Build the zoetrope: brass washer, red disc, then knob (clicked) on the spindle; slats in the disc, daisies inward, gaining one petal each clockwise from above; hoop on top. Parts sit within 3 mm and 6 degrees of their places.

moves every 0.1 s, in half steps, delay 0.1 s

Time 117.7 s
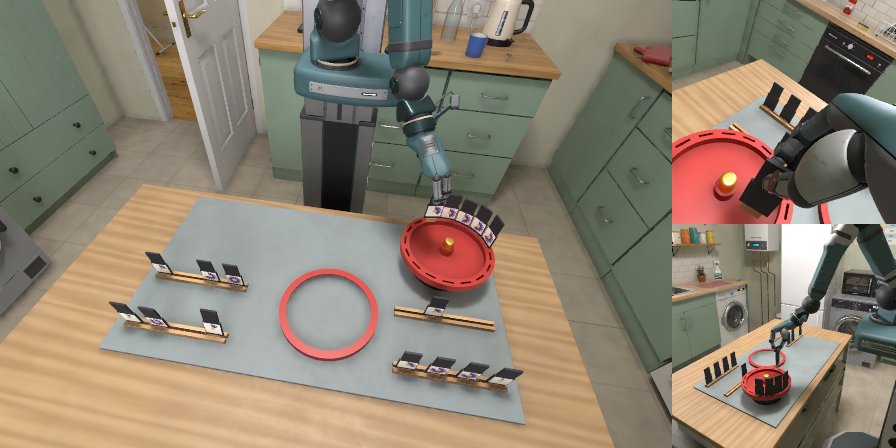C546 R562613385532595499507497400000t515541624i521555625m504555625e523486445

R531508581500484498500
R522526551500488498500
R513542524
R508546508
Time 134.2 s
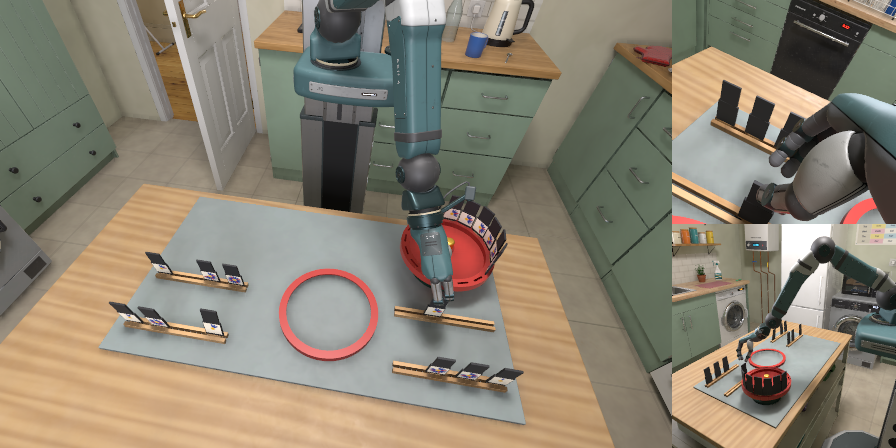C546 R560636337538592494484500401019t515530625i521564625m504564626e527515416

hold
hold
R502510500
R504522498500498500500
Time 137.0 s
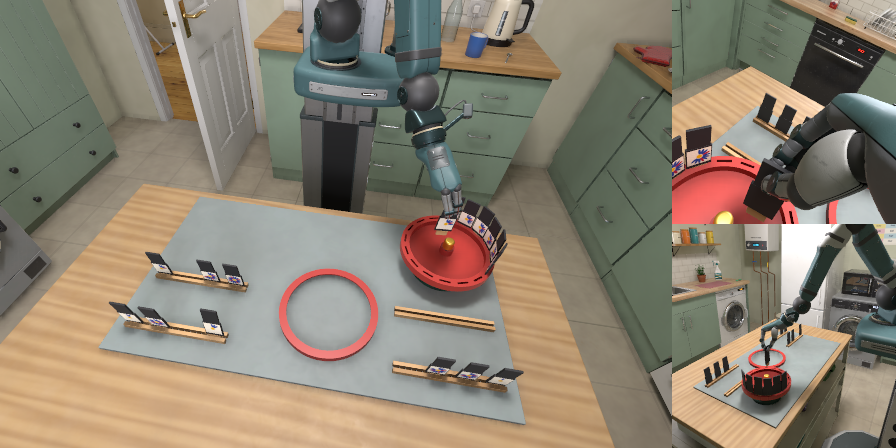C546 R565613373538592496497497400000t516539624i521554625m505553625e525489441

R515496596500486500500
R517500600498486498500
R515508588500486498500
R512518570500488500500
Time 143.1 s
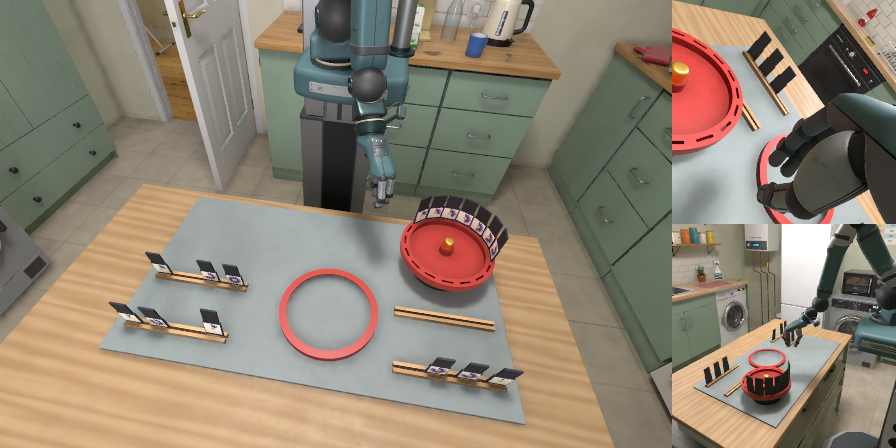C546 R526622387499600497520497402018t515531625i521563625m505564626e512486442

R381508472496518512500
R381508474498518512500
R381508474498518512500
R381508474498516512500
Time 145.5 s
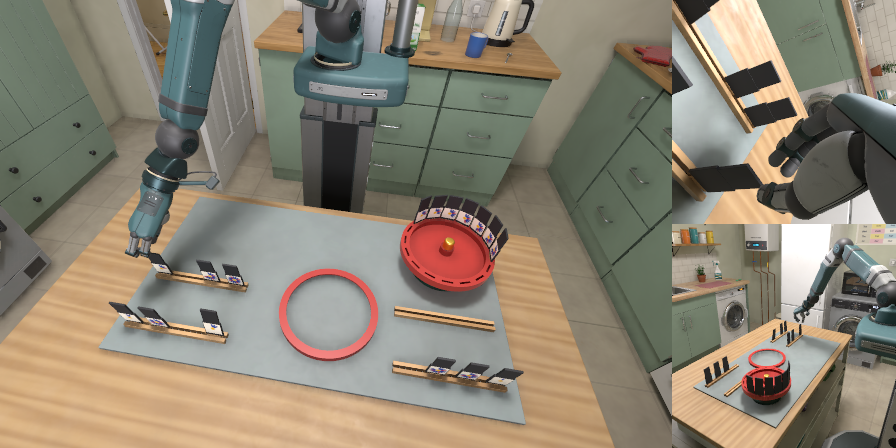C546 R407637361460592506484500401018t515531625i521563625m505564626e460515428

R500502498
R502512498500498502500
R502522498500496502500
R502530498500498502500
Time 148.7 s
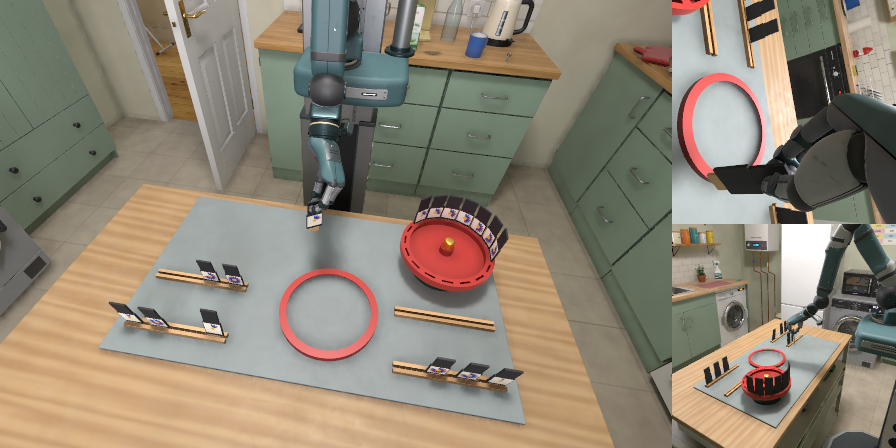C546 R501620380464591478546497411000t515539624i520553625m505554625e505486441

R619480524500468498500
R619482524500468498500
R619482524500468498500
R621484524500468498500
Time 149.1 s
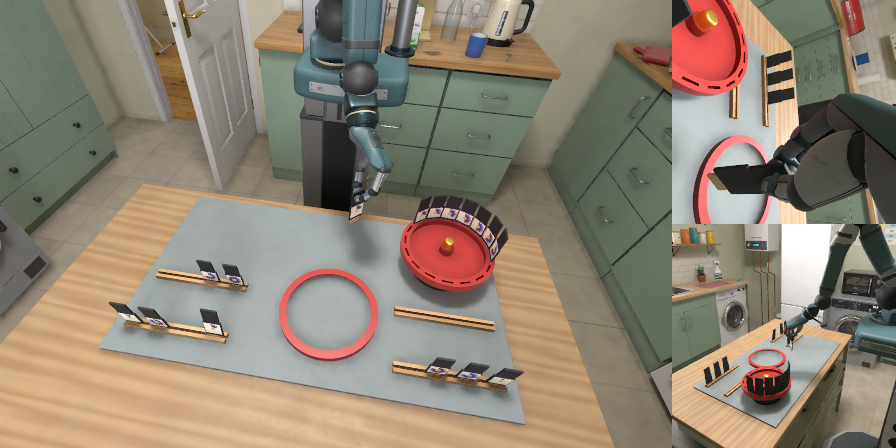C546 R524615384470591470565497424000t515539624i520553625m505554625e514483447

R619488524500470498500
R609496523500472498500
R593506521500476498500
R560526514500486498500
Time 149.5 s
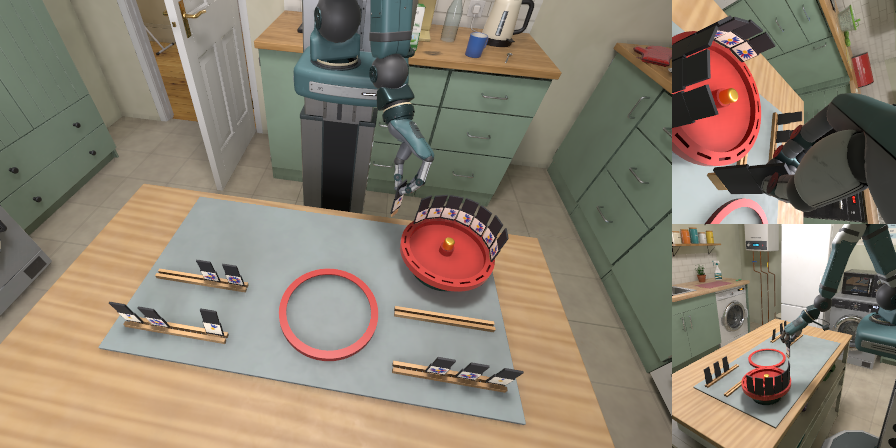C546 R544613388476591465578496438000t515539624i520553625m505554625e520483450

R532542507500494498500i500494498
R514546502
R506540502
R502524502
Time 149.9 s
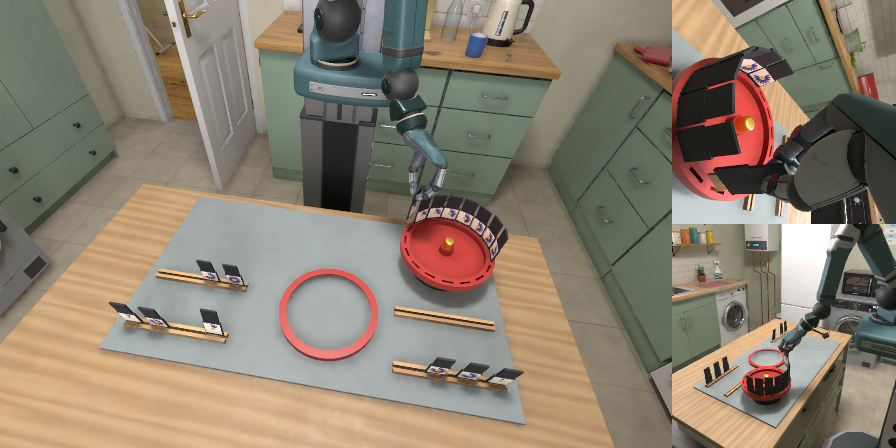C546 R552621390479591464582496443000t515539624i521554625m505554625e526488444

hold
hold
hold
R506506498500500498500
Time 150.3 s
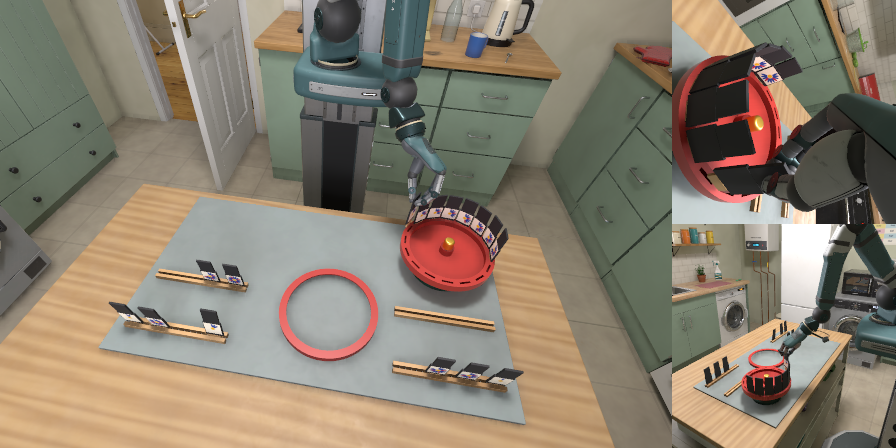C546 R553624390480591463582496443000t515539624i521554625m505554625e528490441

R510514496500502496500
R508516496
R502514500
R500512502
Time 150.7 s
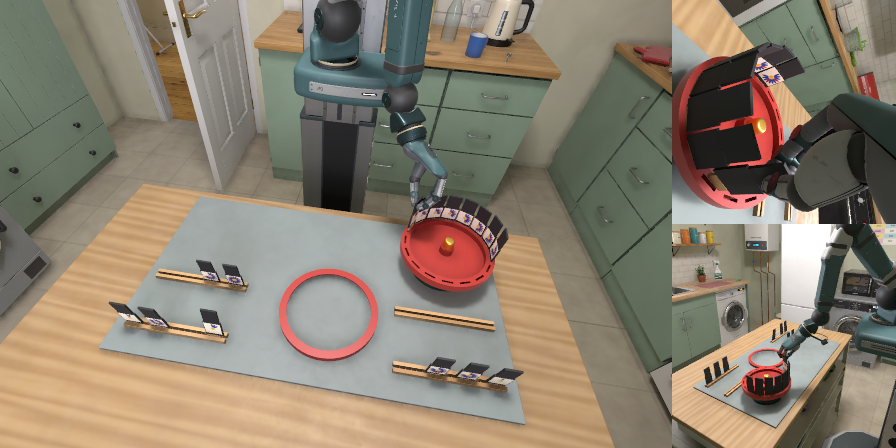C546 R554627389481591464582494442000t515539624i521554625m505554625e530493438

R500510502
R500510500
R500510500
hold
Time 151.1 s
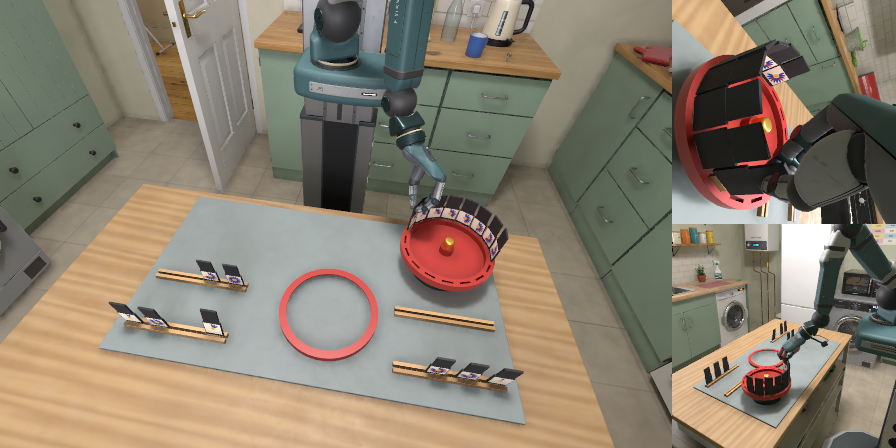C546 R554629389481591464582494442000t515539624i521553625m505554625e530494437

R500502500
hold
hold
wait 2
R500506500
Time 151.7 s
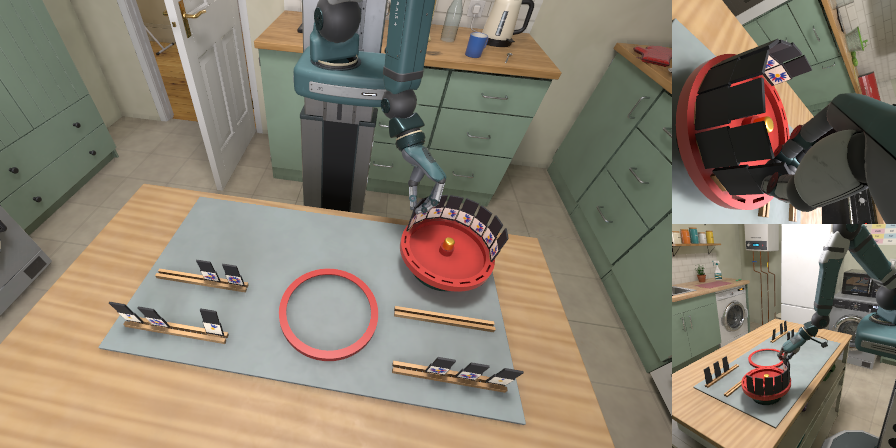C546 R554629389481591464582494442000t515539624i521553625m505554625e531495436

R502510502502502498500
R504508504506504496500
R506502506510506496500
R508498510512510494500
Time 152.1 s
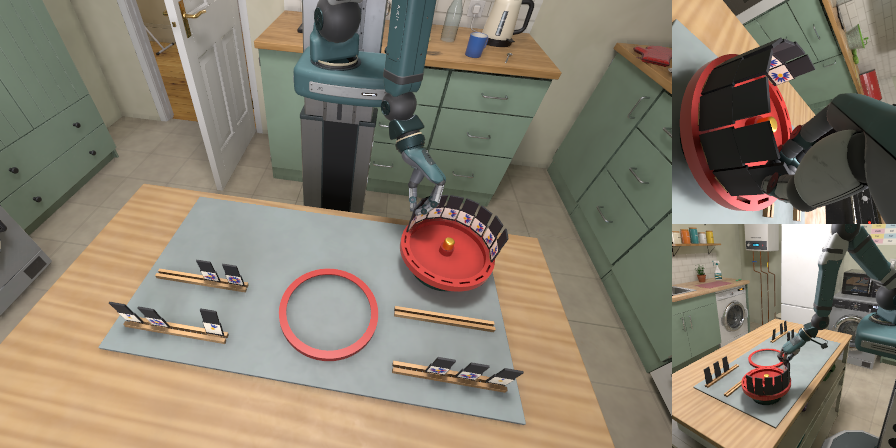C546 R555631390482592467580495441000t515539624i521553625m505554625e532495436

R512498514516514489500
R518498515520518487500
R523498517520520485500
R525498517519522483500
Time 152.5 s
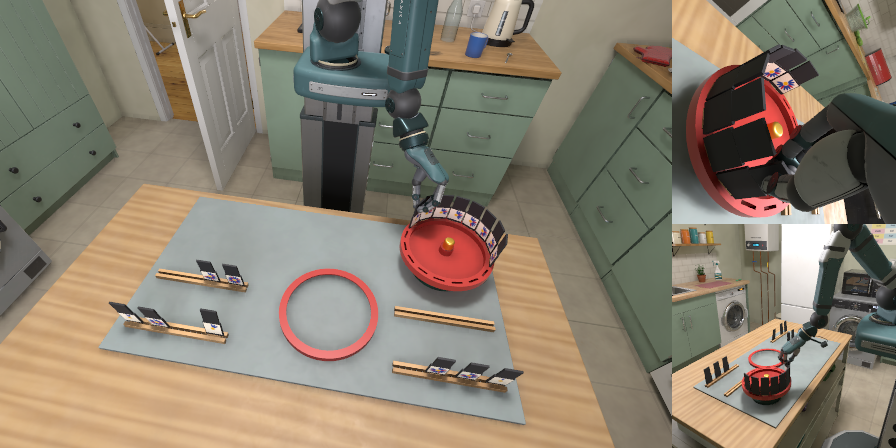C546 R557631393485596478574496433000t515539624i521554625m505553625e532494438

R524498515519524483500m500498500
R526498513519524483500
R526500511515522483500
R524500509512518486500
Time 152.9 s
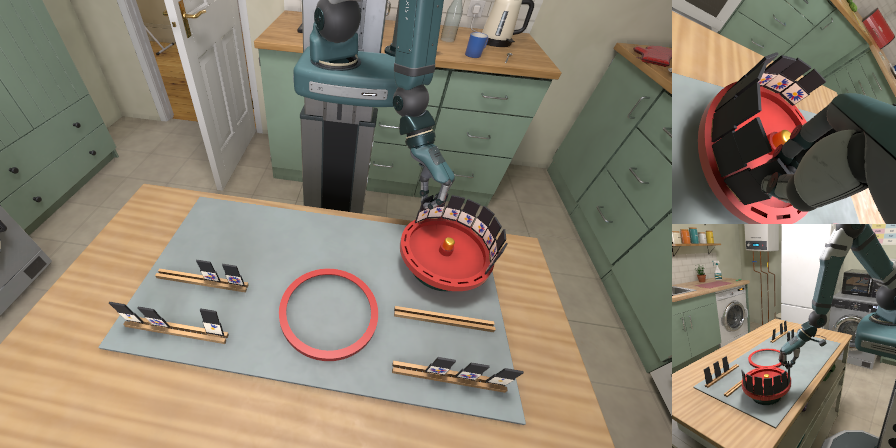C546 R562631396494600493561498421000t516539624i521554626m505553625e533493440

R518500507510514490500
R514500504508510492500
R510500504506508494500t500507498i500494498
R506500502t500502499i500498499m500500499
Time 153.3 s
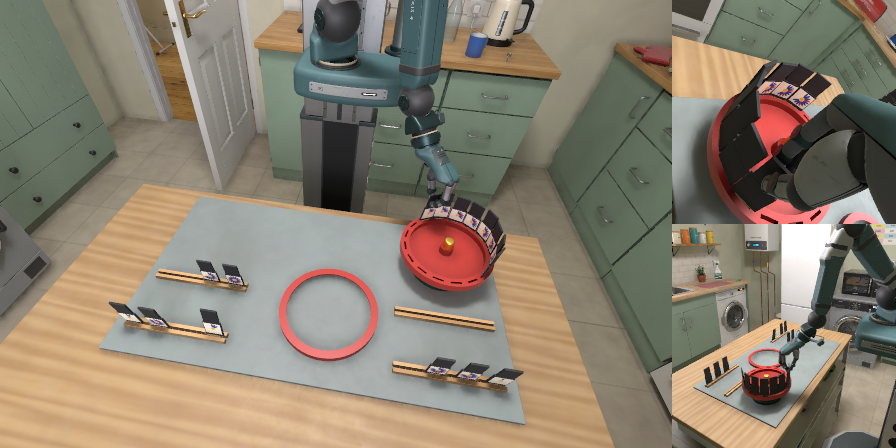C546 R567631398502600501552500414000t516539624i521555626m505553625e534493440

Rt500499500i500501500m500501500
Rt500497500i500503500m500504500
Rt500495500i500505500m500506501
Rt499490500i500510499m500510500
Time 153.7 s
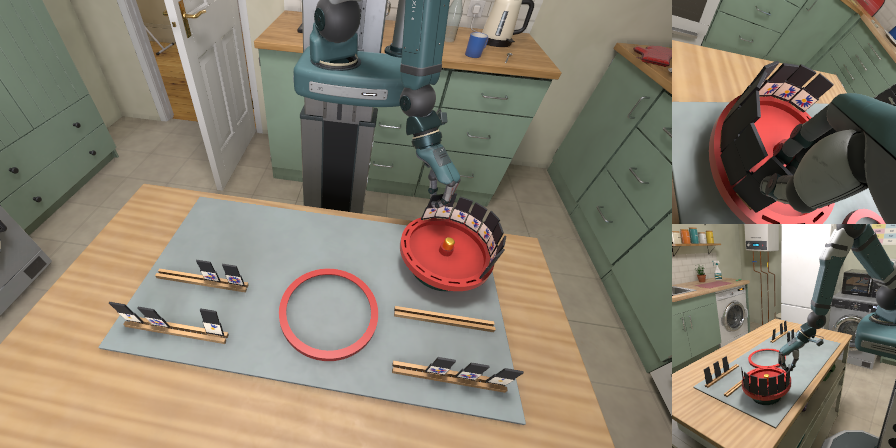C546 R567631398504600502550500413003t516538624i521557626m505554625e535493440

Rt499493500i500507499
Ri500504500
hold
hold
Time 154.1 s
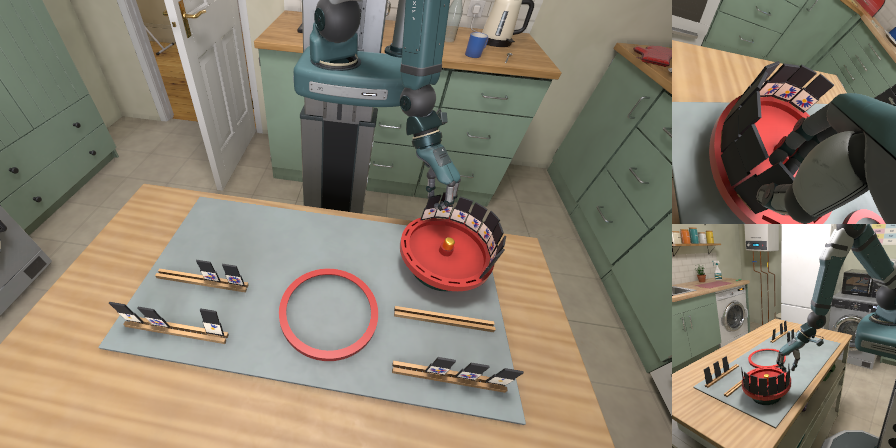C546 R568631398504600502550500413019t515530624i521564625m505563625e535493440

hold
hold
hold
R500482500
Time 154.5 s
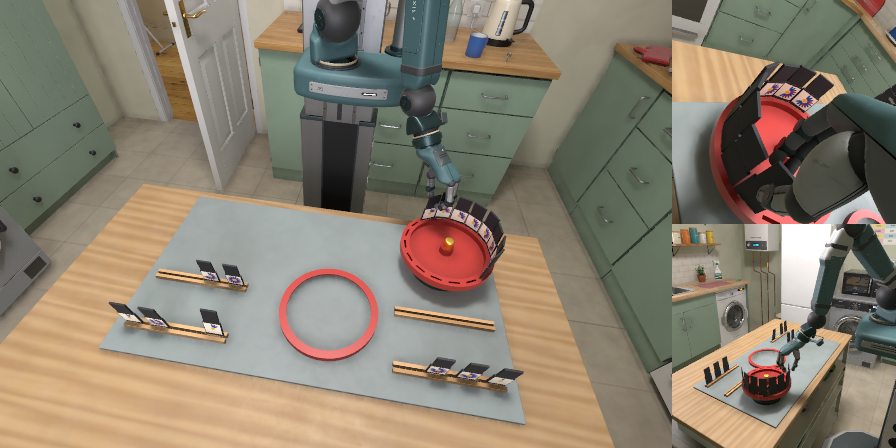C546 R567631398504600502550500413020t515529624i521564626m505564625e535493440

R498464500
R490458496500502500500
R476464487500506502500
R451476470498512502500
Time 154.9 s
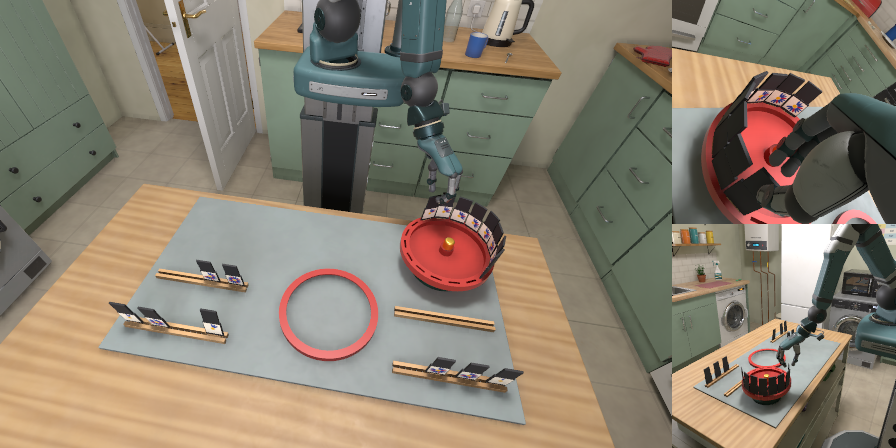C546 R566624398504600502549500413020t515529624i521564626m505564625e531489444

R427486456498518502500i500499500
R410496447498520504500t501504499i500496499m500499500
R404500441498522504500t501500500i500499500m499500500
R400504439498522504500t500503499i500498499m500499499
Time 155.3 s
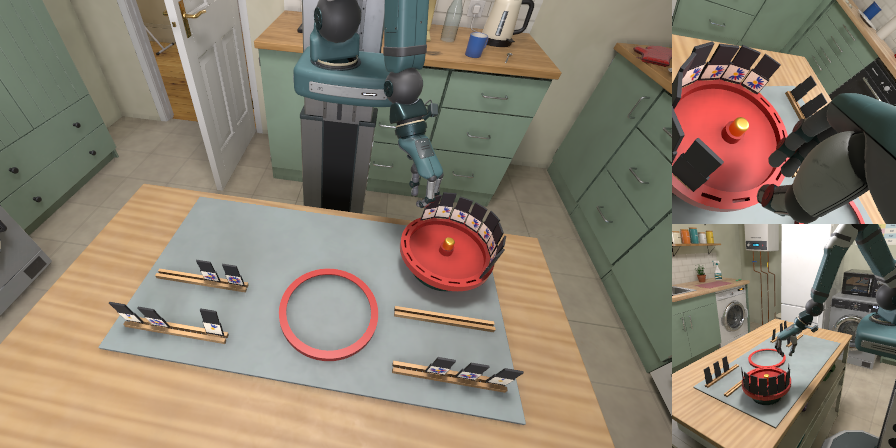C546 R551621388502600500538500407017t515531624i521562625m504564625e524487444

R398506441498522506500t500499501i500501500m499500500
R396508439498522506500i500501500
R396508439498520506500m500500501
R396508439498520506500
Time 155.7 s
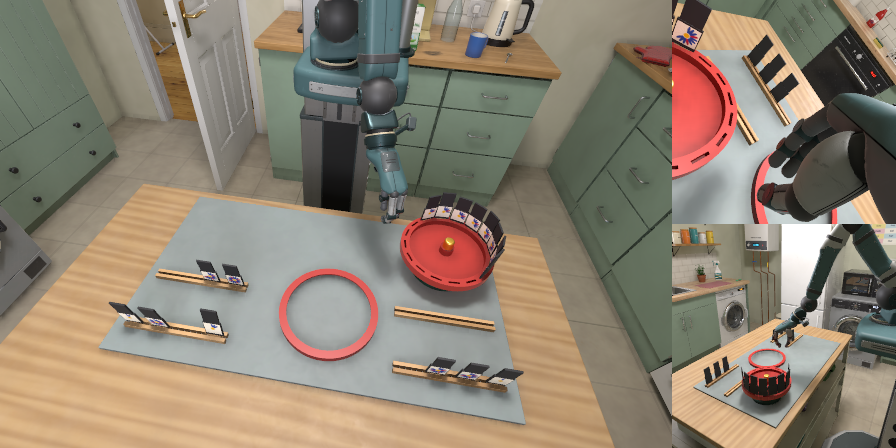C546 R531623376499600500522500402018t515530624i521563625m504564625e515489438

R396508441498520506500
R396508441498518506500
R396510441498516506500
R398510441498516506500
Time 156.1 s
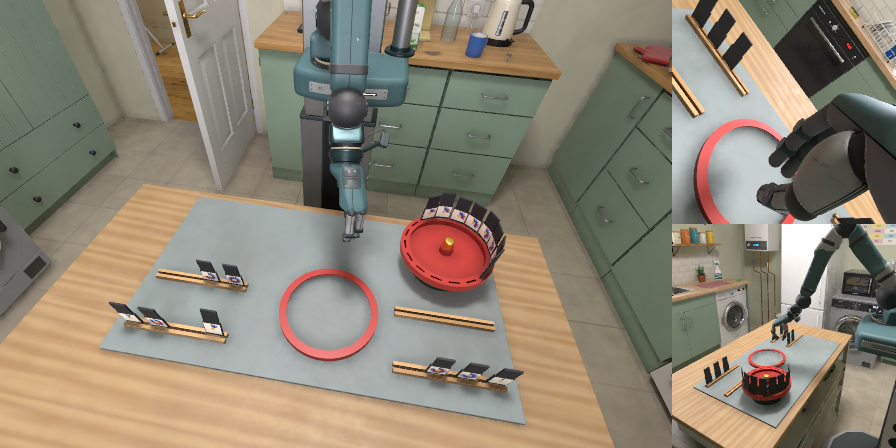C546 R510624364495600499509500400018t515530625i521563625m504563625e507492433

R398508441498516506500
R398508441498514506500
R398508441500512506500
R398508441500512506500
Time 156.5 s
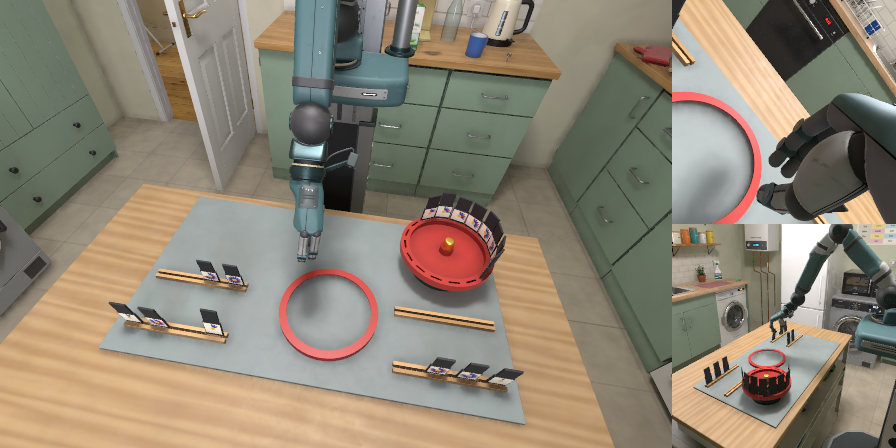C546 R490626352492600500498500400018t515530625i521563625m504563625e498498427

R398508443500512506500
R400510443498510506500
R400510443498510506500
R400514443500508506500
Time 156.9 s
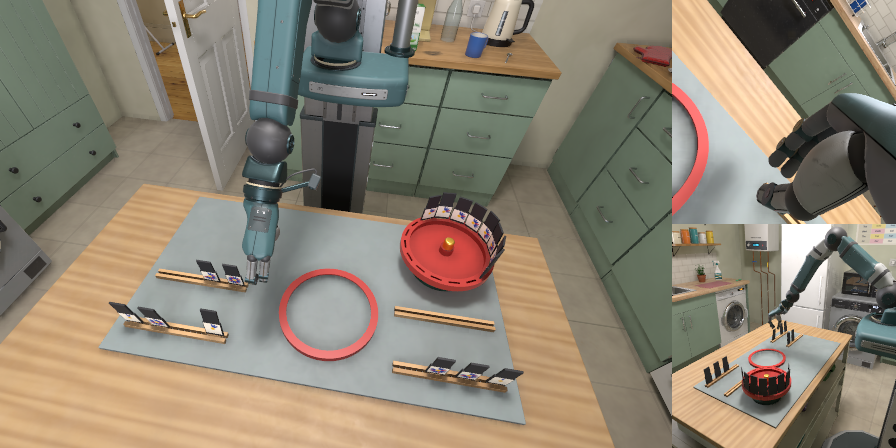C546 R466628338488599501490500401018t515530625i521563625m504563625e486508420

R404516445500508504500
R414522451500506504500
R431526458500504504500
R457530475
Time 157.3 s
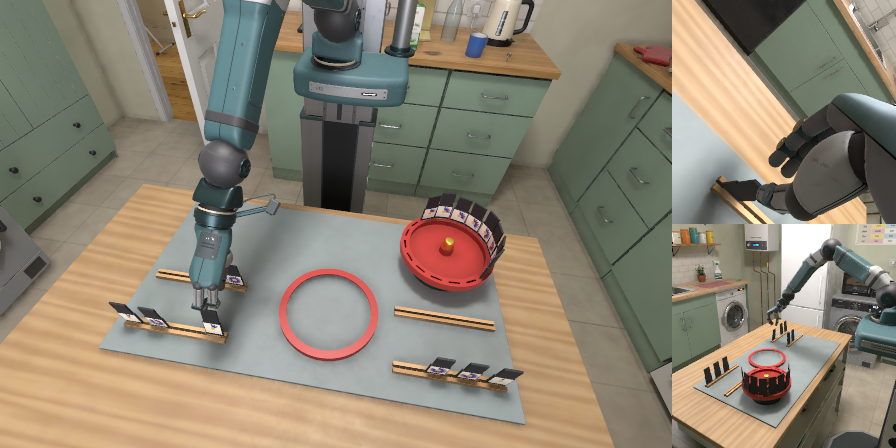C546 R448633328486599503485501401018t515530625i521563625m504563625e478519415

R482528489498500502500
R494518498
hold
hold
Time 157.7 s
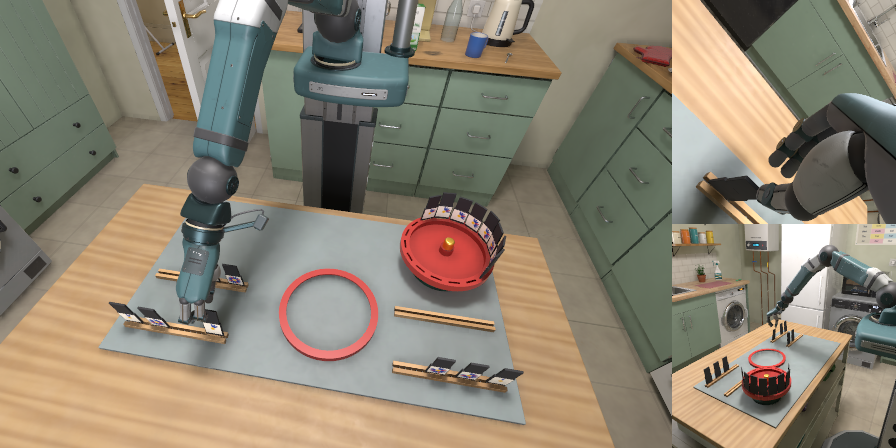C546 R446637326485599503485500401018t515530625i521563625m504563625e477523414

hold
R500510500
R500522502500498502500
R500532502
R500536500t500506500i500496500m500495500
